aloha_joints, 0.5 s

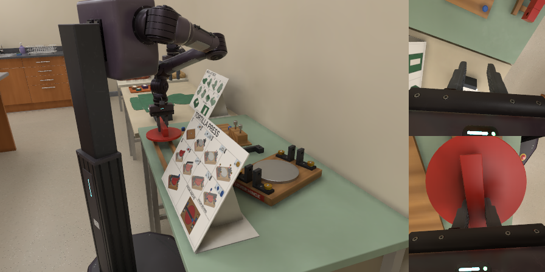R joints 74 -4 -116 102 -69 -20 133, 246 57 904, 0 -1 -100, -89 45 0, 24. L joints 118 44 -125 108 -70 14 -130, 465 219 1099, -1 0 -100, -98 19 1, 35. Torso joints 877. Base. Camera -552 -1057 1396, 65 67 -37, 71 -70 -2
[2.052, 0.765, -2.174, 1.892, -1.226, 0.243, -2.265, 0.32, 1.299, -0.067, -2.027, 1.781, -1.201, -0.354, 2.314, 0.22, 0.877, 0.000, 0.000, 0.000]

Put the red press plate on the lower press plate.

[2.051, 0.768, -2.176, 1.895, -1.224, 0.239, -2.265, 0.32, 1.467, 0.280, -1.932, 2.000, -1.257, -0.247, 2.345, 0.00, 0.878, 0.000, 0.000, 0.000]
